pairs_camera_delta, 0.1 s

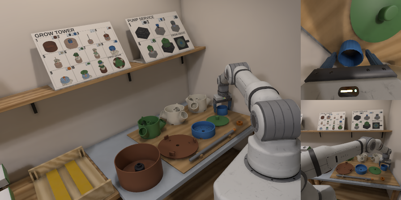R 501 65 1447, 13 85 51, -98 20 -7, 92. Camera 698, -16 -92 -36

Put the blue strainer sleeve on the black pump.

position x=+1 y=+4 z=+2 rotation rx=+0.1 ry=+0.0 rz=+0.0
